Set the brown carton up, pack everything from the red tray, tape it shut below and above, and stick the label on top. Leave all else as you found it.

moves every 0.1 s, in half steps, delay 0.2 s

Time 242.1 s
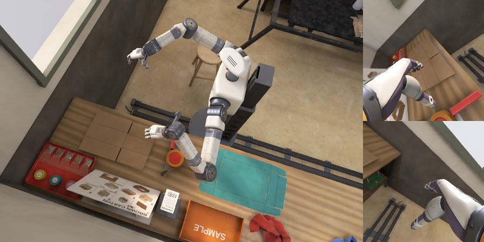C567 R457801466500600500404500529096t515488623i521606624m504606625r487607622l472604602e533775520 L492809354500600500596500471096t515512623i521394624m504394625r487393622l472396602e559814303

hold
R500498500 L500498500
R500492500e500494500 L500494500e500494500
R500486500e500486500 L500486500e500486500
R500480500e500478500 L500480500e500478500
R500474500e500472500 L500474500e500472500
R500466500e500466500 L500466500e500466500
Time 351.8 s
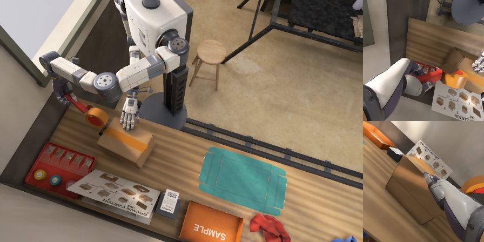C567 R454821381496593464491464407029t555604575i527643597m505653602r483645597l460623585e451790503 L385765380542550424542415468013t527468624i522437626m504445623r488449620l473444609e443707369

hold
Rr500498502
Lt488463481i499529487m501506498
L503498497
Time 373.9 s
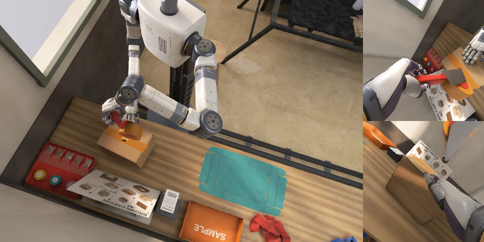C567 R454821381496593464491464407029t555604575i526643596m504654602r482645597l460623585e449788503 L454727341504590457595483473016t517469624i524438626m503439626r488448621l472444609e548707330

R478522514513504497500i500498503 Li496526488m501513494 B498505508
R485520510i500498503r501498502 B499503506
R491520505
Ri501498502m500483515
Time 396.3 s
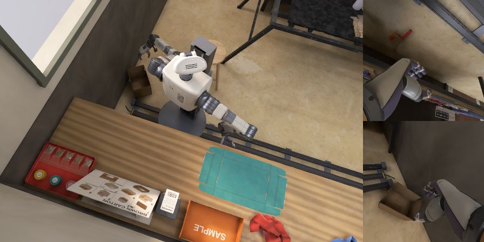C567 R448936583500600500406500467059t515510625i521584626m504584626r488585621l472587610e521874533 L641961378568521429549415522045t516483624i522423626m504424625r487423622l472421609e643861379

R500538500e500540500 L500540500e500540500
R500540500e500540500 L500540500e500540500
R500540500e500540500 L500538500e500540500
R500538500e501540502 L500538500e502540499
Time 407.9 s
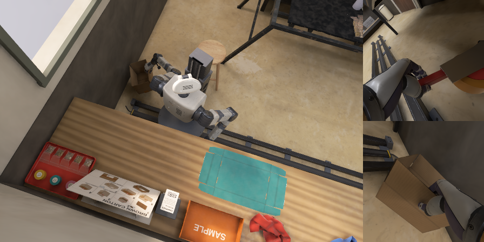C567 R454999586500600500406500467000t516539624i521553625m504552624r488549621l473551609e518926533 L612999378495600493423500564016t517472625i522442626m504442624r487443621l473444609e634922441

R507466502 L499498498497500503500
R507470502
R507478502
R504486502
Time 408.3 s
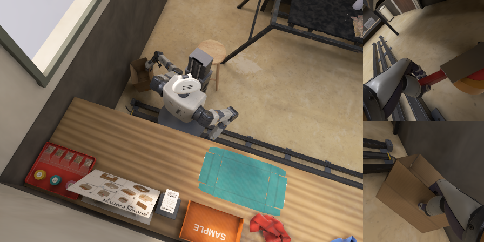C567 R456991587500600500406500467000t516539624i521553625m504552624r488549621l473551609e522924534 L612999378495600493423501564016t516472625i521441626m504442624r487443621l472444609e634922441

hold
Li498527487m501508498r501505498l501502499
hold
hold
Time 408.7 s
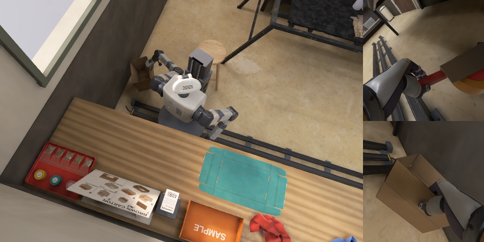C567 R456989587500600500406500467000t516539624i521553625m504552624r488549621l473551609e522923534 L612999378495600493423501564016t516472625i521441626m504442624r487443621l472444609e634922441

R500498500 L500496500
R500490500e499492498 L500488500500500503500e502488499
R500476500e499480498 L500476500e502476499
R500466500e500466500 L500466500e502464499
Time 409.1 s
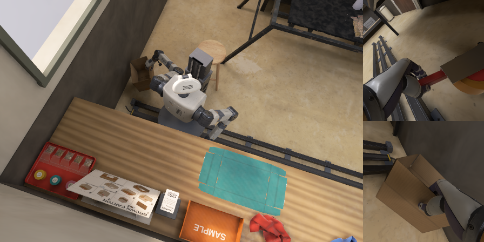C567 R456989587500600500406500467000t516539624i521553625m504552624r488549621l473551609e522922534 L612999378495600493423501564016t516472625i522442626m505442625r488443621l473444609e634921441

R500458500e503458500 L500456500t500457479r500504499l500501500e501458502
R500448500e503456500 L500448500e503452503
R500450500e503456500 L500448500e503452503
R500456500e500458500 L501454502e501456502
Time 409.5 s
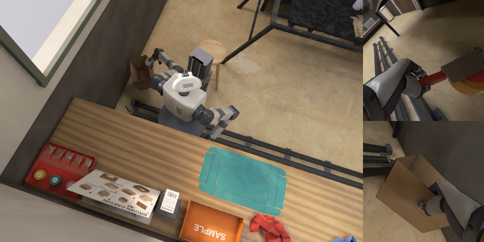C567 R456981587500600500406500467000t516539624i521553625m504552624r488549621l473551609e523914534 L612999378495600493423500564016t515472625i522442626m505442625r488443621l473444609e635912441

R500460500e500460500 L501458502e501458502
R499458498e500460500 L501458502t503458479m500509496r501506498e501458502
R500460500e500460500 L500460500e500460500
R500460500t498514495r500498499e500460500 L500458500t507458480m500512495e502458499
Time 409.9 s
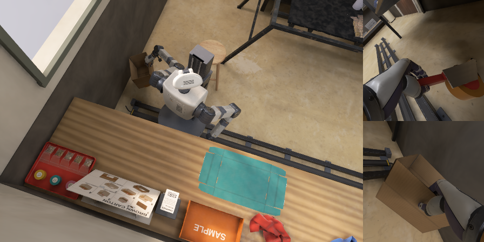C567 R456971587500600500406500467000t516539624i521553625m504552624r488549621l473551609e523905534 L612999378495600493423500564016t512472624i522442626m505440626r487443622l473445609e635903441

R500462500e500460500 L500460500e502460499
R500460500e500460500 L500458500e502458499
R500458500e500460500 L500456500t511459480m500514494r500501500l500501500e502456499
R500458500e500460500 L500456500t513459480m500515494e502458499
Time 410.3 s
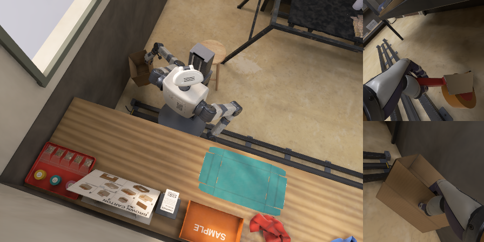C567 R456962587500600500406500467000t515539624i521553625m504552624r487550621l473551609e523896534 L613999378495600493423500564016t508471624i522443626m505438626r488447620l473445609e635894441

R500460500e500460500 L500458500t515460481i497525487r500502499e500460500
R500462500e499460498 L500460500e500460500
R500460500e499460498 L500458500t515459480l500501500e500458500
R500458500e500458500 L498456501e502456499
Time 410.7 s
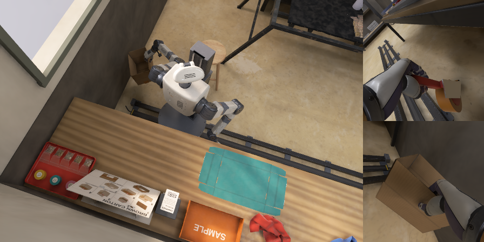C567 R456953587500600500406500467000t515539624i521553625m504552624r487550621l473551609e523887534 L613993378495600493423500564016t508471624i522443626m504438626r488449620l473446609e635886441

R500458500e500458500 L500456500e502456499
R500462500e497460500 L500460500t514458479m500513494e499460498
R500474500e494466500 L500470500e496468498
R498486501e494480500 L500484500e497482497
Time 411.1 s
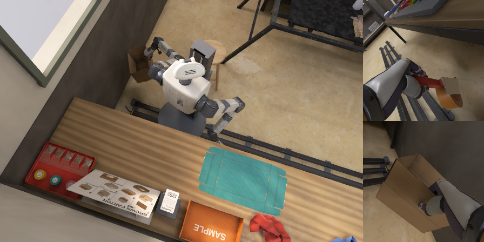C567 R457944587500600500406500467000t515539624i521553625m504552624r487550621l473551609e523878534 L612984378494600493423500564016t511471624i521442626m504439626r488450619l473447609e635877441

R500494500 L500492500t510459480i498529486m501511496
hold
hold
Lt505459480i498530485m501508497
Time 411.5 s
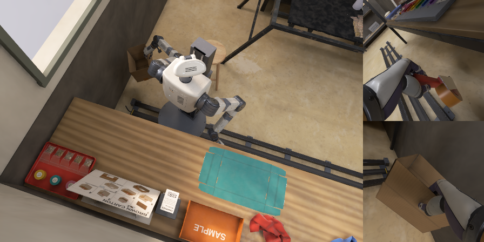C567 R456942587500600500406500467000t515539624i521553625m504552624r487550621l473551609e522876534 L612982379494600493423500564016t518471624i521440626m504441625r488450619l473447609e634874441

hold
R500496500 L500494500
R500488500e500488500 L500486500e500488500
R500474500e500474500 L500472500e500474500
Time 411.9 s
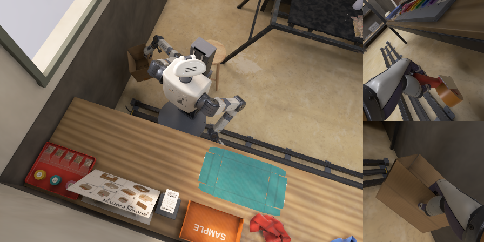C567 R456942587500600500406500467000t515539624i521553625m504552624r487550621l473551609e522876534 L612982378494600493423500564016t518471624i521440627m504441625r488450619l473447609e634874441

R498462501e500462500 L500460500e500462500
R498452501e501456502 L500450500t504459480i498531484e503454500
R500448500e503454500 L500446500e504452502
R500450500e503456500 L500448500e504454502
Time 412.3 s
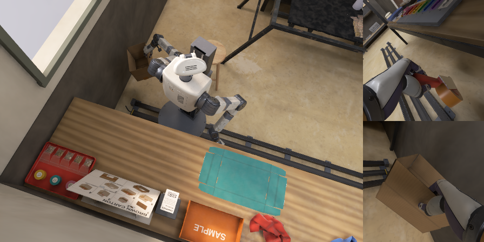C567 R456935587500600500406500467000t515539624i521553625m504552624r487550621l473551609e523868534 L612975378494600493423500564016t518471624i521440627m504441625r488450619l473447609e635867441

R499460498e500460500 L500458500e500460500
R499462498e499460498 L500460500e499460498
R500456500e500458500 L498456501e500456500
R500456500e500458500 L500454500e501456502
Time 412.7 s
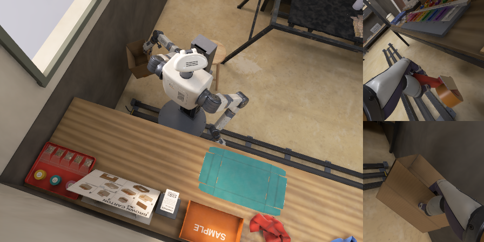C567 R456925587500600500406500467000t515539624i521553625m504552624r487550621l473551609e523859534 L612965378494600493423500564016t517471624i521440626m504441625r488450619l473447609e635858441

R500460500e500460500 L500456500t504460480e500458500
R500460500e500460500 L500456500e502458499
R500460500e500460500 L501460502e502460499
R500458500e500460500 L501458502e500458500
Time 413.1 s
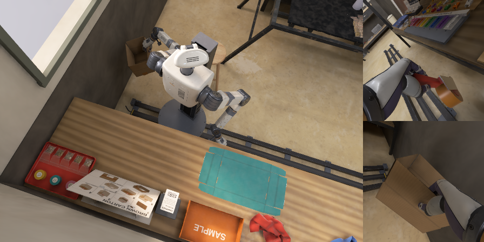C567 R456916587500600500406500467000t515539624i521553625m504552624r487550621l473551609e523850534 L612956378494600493423500564016t517471624i521440626m504441625r488450619l473447609e635849441

R500462500e499460498 L500460500e500460500
R500470500e496464498 L500468500e497466497
R500482500e494476500 L500480500e497478497
hold
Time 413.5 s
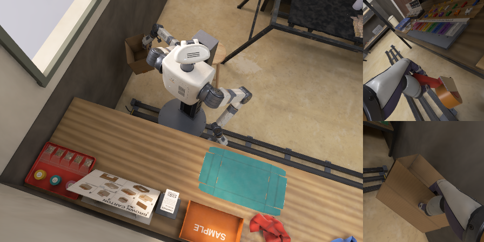C567 R456908587500600500406500467000t515539624i521553625m504552624r487550621l473551609e523842534 L612948378494600493423500564016t515471624i522440626m504440626r488450619l473447609e635840441

Rm501499500l500499500
hold
hold
hold
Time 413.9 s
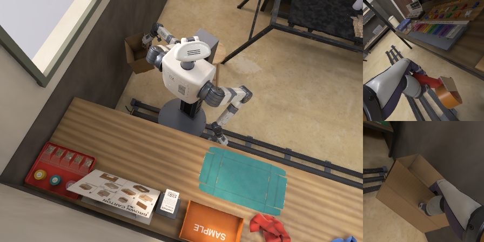C567 R456907587500600500406500467000t515539624i521553625m504552625r487550621l472551609e522841534 L612947378494600493423500564016t515471624i522440626m504440626r488450619l473447609e634839441

B498503505
B495514518
R500498500 Lt506460481m500511495 B491528536
B486540551
